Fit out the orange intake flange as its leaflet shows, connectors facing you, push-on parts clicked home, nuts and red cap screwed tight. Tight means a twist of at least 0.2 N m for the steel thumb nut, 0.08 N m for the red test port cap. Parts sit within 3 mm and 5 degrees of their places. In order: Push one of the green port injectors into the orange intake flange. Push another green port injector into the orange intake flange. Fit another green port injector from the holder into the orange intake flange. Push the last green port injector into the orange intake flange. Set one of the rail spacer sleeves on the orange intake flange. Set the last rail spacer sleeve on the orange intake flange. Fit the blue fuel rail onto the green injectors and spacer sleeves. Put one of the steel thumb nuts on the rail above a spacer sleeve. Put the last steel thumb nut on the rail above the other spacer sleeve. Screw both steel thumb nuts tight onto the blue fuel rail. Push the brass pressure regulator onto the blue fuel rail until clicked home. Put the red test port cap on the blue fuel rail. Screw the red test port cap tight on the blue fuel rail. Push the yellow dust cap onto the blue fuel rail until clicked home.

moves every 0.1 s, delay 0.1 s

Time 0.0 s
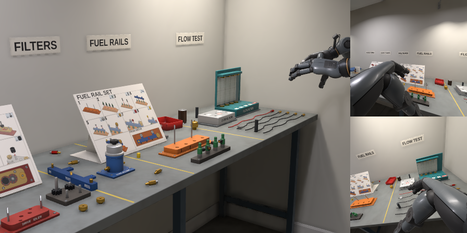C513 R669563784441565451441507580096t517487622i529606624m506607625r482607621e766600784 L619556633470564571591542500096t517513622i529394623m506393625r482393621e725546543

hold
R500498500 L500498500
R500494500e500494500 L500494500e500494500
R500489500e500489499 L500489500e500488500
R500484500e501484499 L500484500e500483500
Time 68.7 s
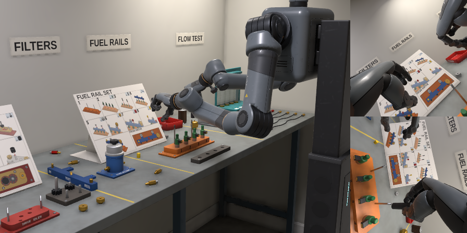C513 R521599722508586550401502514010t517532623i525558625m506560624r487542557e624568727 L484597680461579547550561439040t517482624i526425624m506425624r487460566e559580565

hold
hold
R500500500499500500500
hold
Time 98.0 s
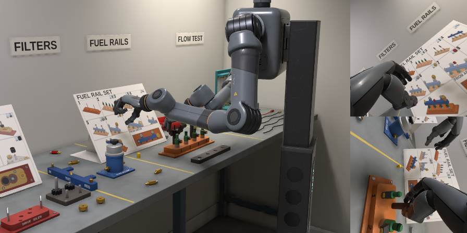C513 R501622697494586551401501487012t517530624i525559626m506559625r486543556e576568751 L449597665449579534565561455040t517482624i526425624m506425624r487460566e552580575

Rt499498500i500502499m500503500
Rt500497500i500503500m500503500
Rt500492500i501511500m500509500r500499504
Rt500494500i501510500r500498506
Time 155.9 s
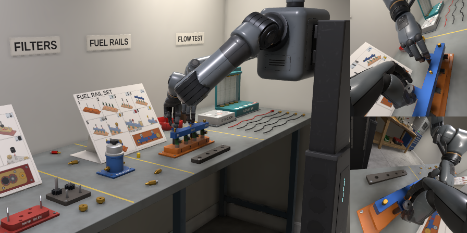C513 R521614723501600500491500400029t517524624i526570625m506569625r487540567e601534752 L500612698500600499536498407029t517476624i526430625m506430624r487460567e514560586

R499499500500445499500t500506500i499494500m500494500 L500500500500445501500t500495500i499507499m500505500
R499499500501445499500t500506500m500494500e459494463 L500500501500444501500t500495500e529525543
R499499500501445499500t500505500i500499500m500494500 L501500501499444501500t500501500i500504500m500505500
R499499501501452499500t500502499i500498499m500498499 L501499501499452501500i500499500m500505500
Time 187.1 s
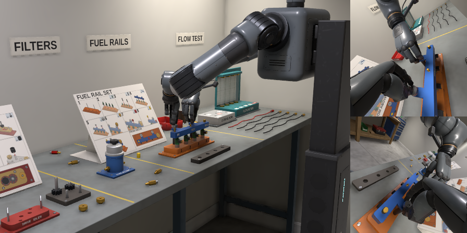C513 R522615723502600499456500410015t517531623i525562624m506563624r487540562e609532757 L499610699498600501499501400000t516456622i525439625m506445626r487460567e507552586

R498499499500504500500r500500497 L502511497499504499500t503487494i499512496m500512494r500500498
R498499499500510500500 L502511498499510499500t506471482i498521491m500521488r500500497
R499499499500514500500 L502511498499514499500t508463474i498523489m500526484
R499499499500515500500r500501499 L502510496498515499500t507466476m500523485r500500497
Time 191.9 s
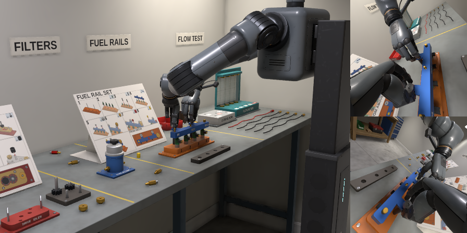C513 R522615723501600499455499411021t517528624i525566625m506565625r487540566e610531757 L499613698500600499498499400022t517472623i525432625m506436625r487460567e506550586

R501500500500500499500t503529490i499489496m500488494r500500498 Lt501485496i499508498m500507497r500500498
Rt504537484i499485494m500484492r500500497 Lt503471488i499517495m500514492r500500497
Rt504534485 Lt504467484i498519494m500518491
Ri499484494m500483492r500500497 Lt504470486i499517495m500515493r500500497
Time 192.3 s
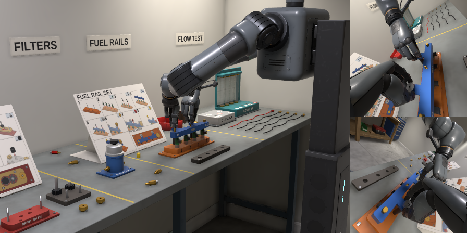C513 R522615723502600499456500410016t516531623i525563624m506563624r487540565e609531757 L499613698500600499499499400017t517469623i525434624m506438624r487460565e506550586

Rr500500497 Lt506466484i498519494m500515493r500500497
Lt508463481i498522492m500516492r500500497
R500499499500501500500t506537482i499482493m500481491r500500497 L502499501500501500500t509460478i498525490m500517491r500500497
R500499499500506500500t507541479i498479492m500479490 L502500501500506500500t509460477r500500497
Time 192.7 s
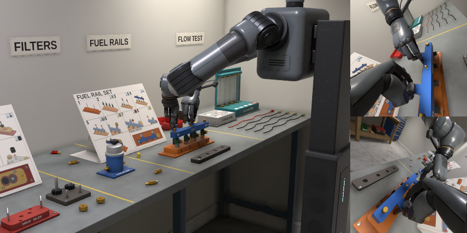C513 R522615723502600499456500410016t516531623i525563624m506563624r487540561e609531757 L499613698500600499499499400013t515467622i525433624m506442623r487460562e506550586

R500499499500511500500t506537482i499482493m500481491r500501497 L502500501500512500500t510457476i498529489m500519491
R500499499500514501500t507541479i498480492m500479490 L503499501500514500500r500499498
R500500499500515501500t510545475i498478491m500477488r500501498 L503499501500515500500
R500500500500515500500r500501499 L504500501500515500500t509458475i498530487m500515491r500499499
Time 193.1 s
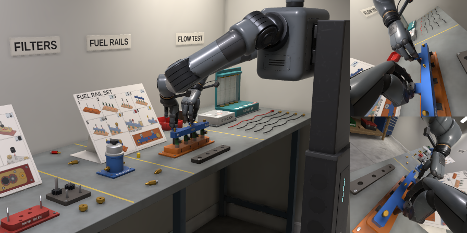C513 R522615723502600499444500417016t514530623i525562624m506563624r487541558e612530758 L498613698499600500486500401011t516466622i525433625m506446623r487460559e504547587

R499499500501515500500t512545474r500501499 L504500501500515500500
R499500500501515500500t514545474m500476487r500501499 L505500500499515499500m500512493r500499499
R499500501500516501500 L505500500499516499500i497532486m500506497
R499500501500516501500 L504500502500516500500t506460476m500501499r500499499
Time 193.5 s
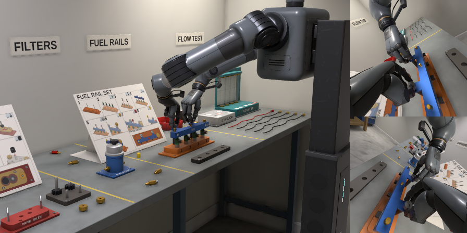C513 R522615722503600500427502431015t510530623i525561624m506564624r486542557e615529759 L498613697500600500465500406004t518465622i525431625m506458616r487459557e502543590

R498500502500515501500e507500502 L503500502500516500500
R498499502500515501500 L502500503499516500500t506460477m500499501
R498499502500516501500t516546474i499482492 L502500504500516500500
R498499502500516500500 L502500504500515500500t506461477m500497503
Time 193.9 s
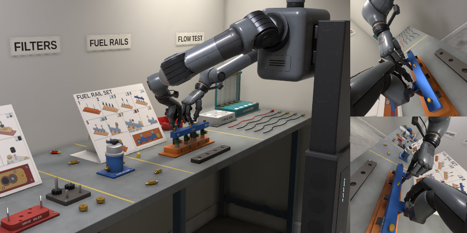C513 R522615722502600500414502449015t511530623i525560623m506564624r486543556e619529760 L499613697499600500445499417002t518464621i525431625m506460614r486458557e500543595

R498499502500514500500 L502500504500514500500
R498499501500509501500 L500500505500509500500
Rt518546473 Lt506459476i497534485m500499504
hold
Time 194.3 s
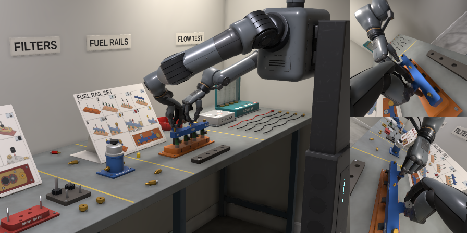C513 R522615722502600500406502466015t511530623i525560623m506564624r486543556e622534759 L499613696500600500431499428000t518463621i525433625m506461613r486458557e500543598

hold
R498498502t515537483i499486494m500481491 L500499505t504468484i498526490
Rt505514496i500495498m500493497 Lt501488496i499509498m500499501
Rt499500500i500501500m500501500 Lt500500499i500499500m500499500
R499498502t499499500i500501500 Lt500501500i500499500m500498500
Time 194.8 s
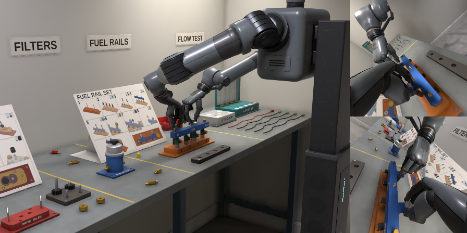C513 R522615722502600500406501466016t511530623i525560623m506564624r486543556e622534759 L499613696500600499430499428000t518464622i525434625m506462614r486458557e500543599

Rt500499500i500502500m500502500 L500499505t500500499i500498499m500497500
R500499502500501499500t501499499i500502500m500502500 L500498504t500500499i500498499m500495501
Rt502495499i501506500m500505500r500499502 Lt499503499i501495500m500488504r500501502
Rt504494500i501508500r500499505 Lt498507500i501492500m500478507r500501505
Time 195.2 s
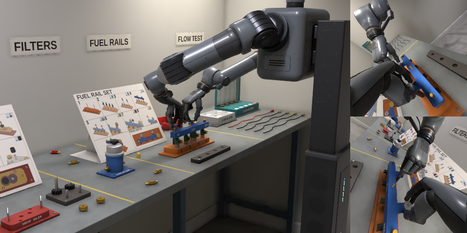C513 R521614723502600500406502467021t510527623i525564624m506566625r486543556e623534759 L499613697500600499430499428007t519469623i525432625m506460614r486458557e500543599

R500501500t504497501i501508501m500502500r500499505 L500499501t497508501i500495500m500472510r500502506
Rt504500501i500503501r500499505 L500501500i500499500m500468509r500501506
Ri500499501r500499505 Lt499502501i500503500m500470508r500501505
Rr500499505 Li500505500m500471507
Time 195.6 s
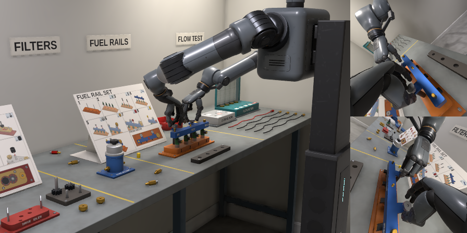C513 R521614723502600500406502467032t515523623i526572625m506570625r487541562e622534759 L499612698499600500430500428027t517477623i526425625m506442619r487460563e500542599

Rt501501500i500498500 Lm500474507r500500502
Lt500499500m500492503
Lm500512500r500500501
R501499500 Lm500516499
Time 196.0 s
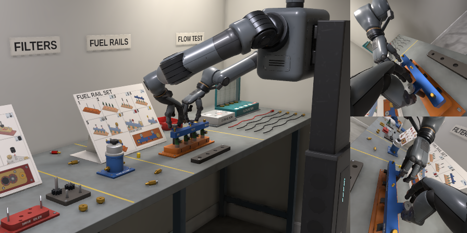C513 R521615723502600499406502467029t516524624i526570625m506570625r487540566e622534759 L499613698500600500430500428039t516477624i526430625m506413626r487460566e500543599

L501499499m500512498
hold
hold
R500500500 Lm500501500
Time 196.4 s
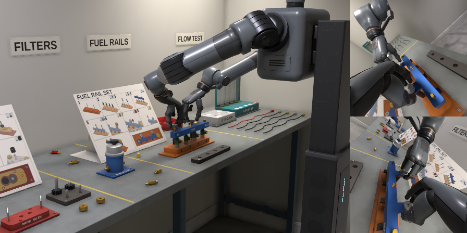C513 R521614723502600500406502467029t517524624i526570625m506570625r487540567e622534759 L499613698500600500430500428030t517476624i526430625m506429625r487460567e500543599

hold
hold
R500500499
hold
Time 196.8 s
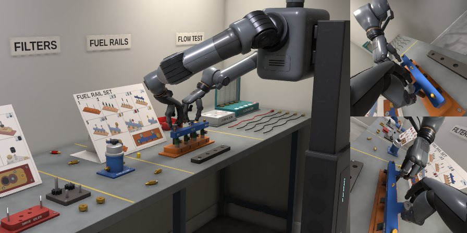C513 R521614723502600500406502467029t517524624i526570625m506570625r487540567e622534759 L499613698500600500430499428029t517476624i526430625m506430625r487460567e500543599

R500501500500492500500 L500500500500493500500
R501501500500479500500 L500501501500480500500
R500501501500471500500 L500501500500471500500
R500500501500468500500t500505500i499494500m500495500 L500501499500467500500t500495500i499505500m500505500e508507478
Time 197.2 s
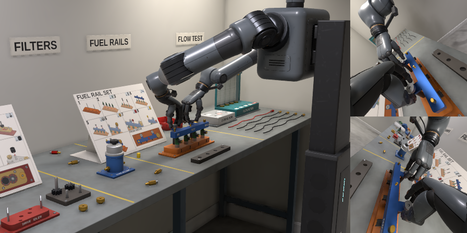C513 R522615723502600500414502448029t517524624i526570625m506570625r487540567e619530760 L499613698499600499446499416029t517476624i526430625m506430625r487460567e500543596

R500499500500465500500e483504494 L500500500500465500500
R500499499500464499500t500505500i499494500m500495500e485519490 L501499500501464500500t500495500i499506500m500505500
R501500499499473499500t500499500i499494500m500495500 L501499500501473500500t500495500i500500499m500505500
R500500500499487500500t500501500i500498500m500499500 L500500501501488500500t501500500m500505500
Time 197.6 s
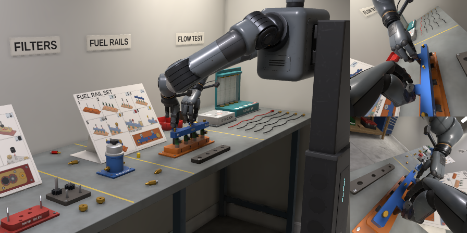C513 R522615723502600499453500412020t517527624i525563625m506564625r487540567e610531757 L499613698500600499497499400021t516472624i525434625m506436625r487460567e505549586

R500500500t502521493i499490496m500491496r500500498 L500500500500497500500t501490497i499507498m500505498
Rt505539483i499482492m500484492r500500497 L500500500t503472489i499517495m500511494r500500497
Rt507548474i498477489m500479488 Lt504464484i498521494m500515492
Rt507545475r500500497 Lr500500497
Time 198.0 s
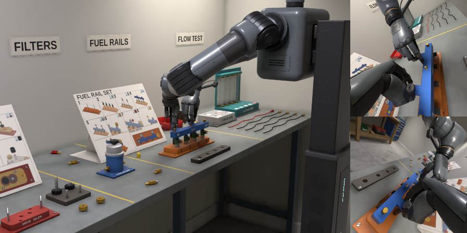C513 R522615723502600499456500410016t516530623i525562624m506563624r487540564e609531757 L499613698500600499500499400016t515470623i525435624m506439624r487460564e506550586

Rt507545474i498476489m500478488r500500497 Lt507462482i498521492m500516492r500500497
Lt509459479i498524491m500517491r500500497
Rr500500497 Lt509463482i498522491m500515492r500500497
Lt510459478i498524490m500517491r500500497
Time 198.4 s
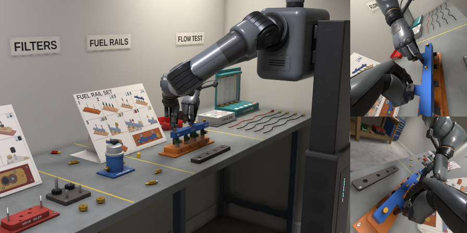C513 R522615723502600499455500410015t516530623i525562624m506563624r487540561e609531757 L499613698500600499500499400014t513468623i525436625m506440623r487460561e506550586

R500499499500504500500 L501499500500504500500t511456475i498526489m500519490
R500499499500509500500r500501498 L501499500500510500500r500499497
R500499499500513500500 L501500501500514500500m500518490
R500499499501515500500 L501500500500515500500
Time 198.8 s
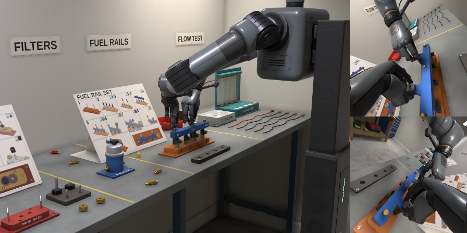C513 R522615723502600499448500415015t514530623i525561624m506563624r487541559e611531757 L499613698500600500490499401014t515468623i525435625m506441623r487459558e505548587

R499499500501515500500t511545474r500501498 L502499500500514500500t510456474r500499499
R499499500500515501500 L502500500500514500500
R499499500500515501500 L503500501500515500500i498528488m500516491r500498499
R499499501500515501500 L503499501499516500500
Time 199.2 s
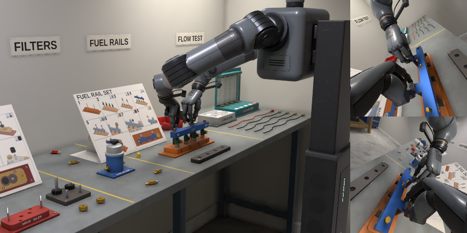C513 R522615722503600499430501428015t510530622i525559624m506564624r487542556e614529759 L498613698500600500469500405014t518468623i525434625m506442623r487458557e502544590

R498499502500515500500t516546475i498479491m500476488r500501500e505496502 L504499500499516500500
R498499502501516500500 L504499500500516500500t504457475i498530487m500514492
R498499503501516501500t515546474i499482492m500475487 L504499500500516500500
R498499503500516501500 L505499500500516500500
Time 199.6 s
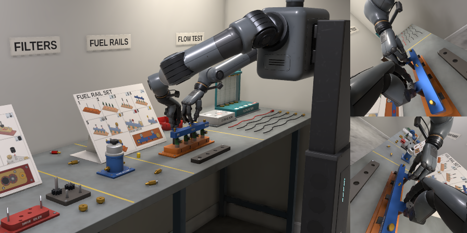C513 R522615722503600499416502445014t512530623i524557623m506564624r486543556e617528760 L498613698499600500449500414013t521467622i525433625m506443623r486457556e500542594

R497498503500516501500 L505499500499516499500t501458476i497532486
R497498503501516501500 L505499500499516499500
R497498504501512501500t516547473 L505499500499512500500
Rt508545474i499485493m500472485
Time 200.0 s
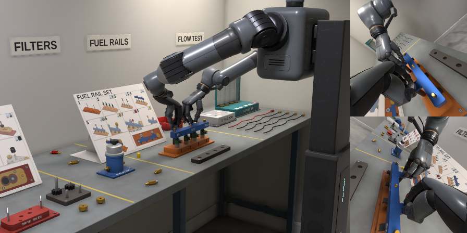C513 R521615720502600499407502464000t524544619i524551621m506563624r486543556e621533759 L498613698499600500432500426012t522467622i525433625m506444623r486457556e500542599

Rt498529482i498482491m500477488 Lt499459476m500512493
Ri498477490m500481490
R508501505t499522486m500484491 L505499499500502500500t499460478i498529488m500511493
R509501505t500517489i498478490m500488493r500500501 L505498499t498479492i499516495m500506497
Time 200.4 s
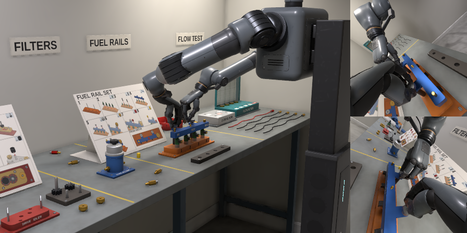C513 R519614721501600499406501466000t522554615i525560625m506553621r486543556e621535759 L498613698500600500431500428012t522467622i525432625m506444623r486457556e500542600

R508501504t497497501i499492496m500500498r500499505 L505497499t501500500i500500501m500499500
R508501504t495475507i501507499m500513502r500498507 Lt500501500i500499500
R508501504t495469508i501511500m500517503r500499506 Lt499501500i500499500m500498500
Rt495468508m500517503r500499505 L505498499t499501499i500499499m500498499
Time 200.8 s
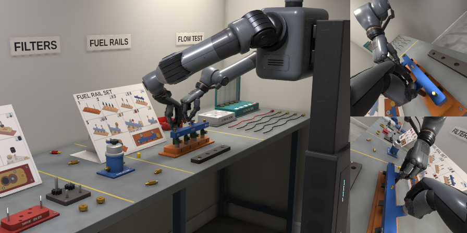C513 R520613722501600499406501467000t521551616i525563624m506561622r487541562e622534759 L498613698500600500430500428017t524469623i526430626m506443623r486457556e500542600

Rt495466507m500508501r500499504 Lt499502500i500497500m500496500
Rt495468505m500502500 Lt497508500i501494500m500487501r500502504
R505508502t496469504i500501500 L502499498499500500500t495508500i500497499m500486501r500501505
R504509503t496472502 L500500499t495506500i500500499m500488501r500501505
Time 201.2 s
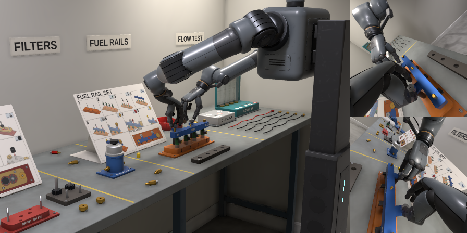C513 R521613722502600500406501467032t517523623i526571625m506572624r487540566e622534759 L499612698500600500430500429029t521475623i526426625m506434624r487458558e500542600

Rt500499500i500501500 Lt497502501i500502500m500496501r500501506
R500495503500501500500t501505500i501507500m500506500 L497495498501498499500i500502500m500501500
R501486507500504501500t502505500i501509500m500508500 L495488495503496497500t499499500r500501504
R502484519499508502500 L492485492506493495500m500502500
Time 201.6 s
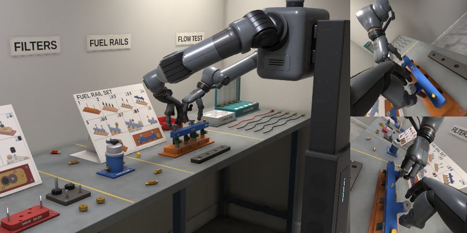C513 R521613724502600499405501469045t516513624i526575625m506575624r487540567e623534759 L499611698501600501431501427035t517479624i526428625m506427624r487459565e500542599

R504491534499510504500t501500500 L488486489508490494500
R504497545499511505500i500501500e520493504 L485488487510488493500r500500501
R505499550499512505500 L484489488511488493500
R504500550499512504500 L484490487511488493500
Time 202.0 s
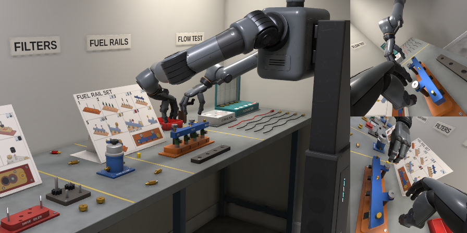C513 R523609739496600498401495484050t517513624i527580625m506580624r487540567e630531761 L493605693510598514444517419033t517478623i526429625m506429625r487460566e501541589

R504500549500512503500 L483489486511487493500
R504500549500512501500 L483489485512487494500
R503499548500512499500 L485490486511488495500
R503500549500512498500 L488492489509491497500e509500482
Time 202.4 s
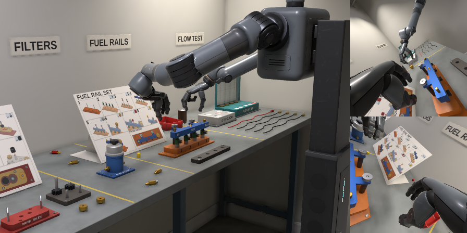C513 R525610761493600499400493502050t517513624i527580625m506580624r487540567e635530761 L486600688515593533463536414033t517478623i526429625m506429625r487460567e505542577

R503502549500513496500 L491494492507493498500e506500487
R502508547500513495500 L495497496505496498500e505501492
R502516543500513495500 L498499498502498499500e502501497
R501523535500512496500
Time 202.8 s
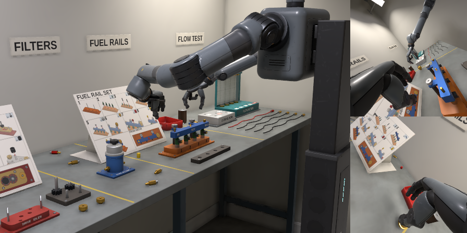C513 R527612781499600499402499521050t517513624i527580625m506580624r487540567e633528761 L483597686514589543472545415033t517478623i526429625m506429625r487460567e508543571

R502531526500511498500
R502530516500509499500
R501523508501506499500
R500514503501503500500
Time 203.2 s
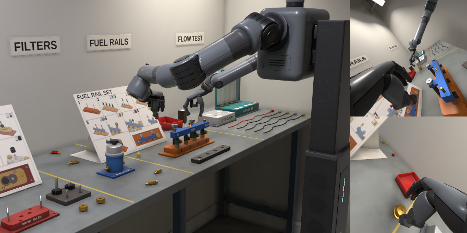C513 R528624791502600498407503536050t517513624i527580625m506580624r487540567e627535759 L483597686514589543472545415033t517478623i526429625m506429625r487460567e508543571

R500508501
R500502500500501501500
R500500500500501500500
hold
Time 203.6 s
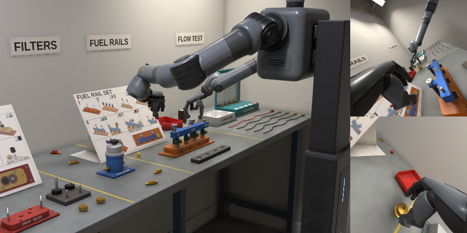C513 R528627792502600499408502538050t517513624i527580625m506580624r487540567e626538758 L483597686514589543472545415033t517478623i526429625m506429625r487460567e508543571

hold
R500502500
R501510501
R502518502t500503500i500497500m500497500
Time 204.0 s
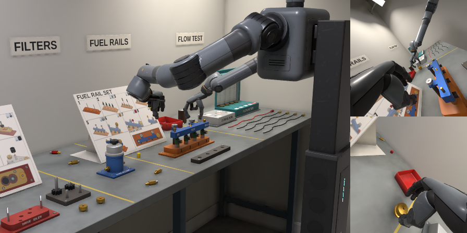C513 R528628792502600499408502538050t517513624i527580625m506580624r487540567e625538758 L483597686514589543472545415033t517478623i526429625m506429625r487460567e508543571

R501520502t500505500i500495500m500495500
R500517501t500505500m500495500
R500510500t500505500i500495500m500495500e495502498
Rt500504500i500495500m500495500
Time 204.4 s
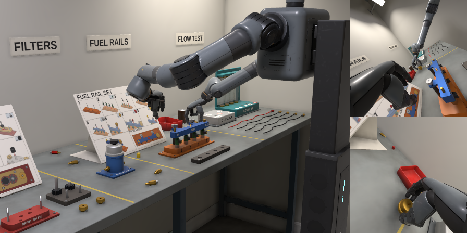C513 R528636793502600499408503538041t517518624i526576625m506575624r487540567e622542756 L483597686514589543472545415033t517478623i526429625m506429625r487460567e508543571

Rt500504500i500495500m500495500
Rt500504500i500495500m500495500
Rt500499500i500501500m500498500
Rt501513497i500494499m500495498r500500499
Rt502527493i499488497m500489496r500500497
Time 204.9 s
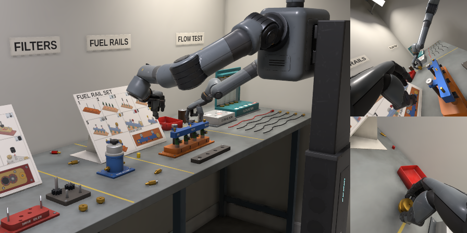C513 R528636793502600499408502538035t517519624i526571625m506570625r487540567e622542756 L483597686514589543472545415033t517478623i526429625m506429625r487460567e508543571

Rt504537487i499482495m500484494
Rm500484494r500500497
Rt504535487i498480494m500482493r500500497
R500498500r500500497
